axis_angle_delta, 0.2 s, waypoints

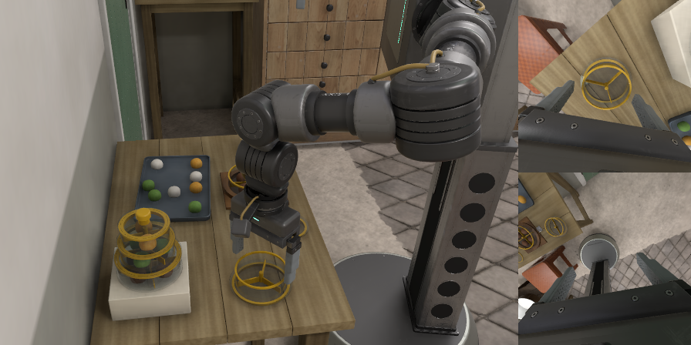R 352 -160 333, 0 0 -100, 0 -100 0, 110. L 387 528 63, 0 0 -100, 83 -56 0, 105. Base. Camera 349 1200 687, 6 -83 -55, -100 -9 2

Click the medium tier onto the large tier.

right position: 0.0 0.0 0.0
left position: 0.2 -0.2 -1.4
base: 0.0 0.0 0.0
